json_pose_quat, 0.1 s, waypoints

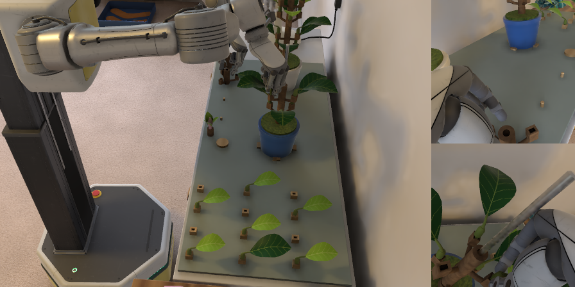R 639 -88 252, -3 -3 -100, 61 -79 1, 0, tips 17 39 134, 18 61 136, 7 48 68, -11 46 60. L 515 287 72, -30 -36 -89, -77 64 0, 23, tips 14 -23 134, 17 -78 136, 7 -47 80, -11 -43 71. Base. Camera 509 -1104 998, -2 73 -68, 100 2 -1
{"right": {"position": [0.639, -0.088, 0.252], "rotation": [0.010, 0.947, 0.321, -0.020], "gripper": 0.000, "thumb": [0.017, 0.039, 0.134], "index": [0.018, 0.061, 0.136], "middle": [0.007, 0.048, 0.068], "ring": [-0.011, 0.046, 0.060]}, "left": {"position": [0.515, 0.287, 0.072], "rotation": [0.216, 0.410, -0.880, 0.102], "gripper": 0.023, "thumb": [0.014, -0.023, 0.134], "index": [0.017, -0.078, 0.136], "middle": [0.007, -0.047, 0.080], "ring": [-0.011, -0.043, 0.071]}, "base": [0.000, 0.000, 0.000]}

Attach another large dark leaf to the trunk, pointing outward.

{"right": {"thumb": [0.017, 0.038, 0.134], "index": [0.017, 0.062, 0.136], "ring": [-0.011, 0.047, 0.060]}, "left": {"position": [0.515, 0.286, 0.072], "gripper": 0.024, "ring": [-0.011, -0.043, 0.070]}, "base": [0.000, -0.001, 0.000]}
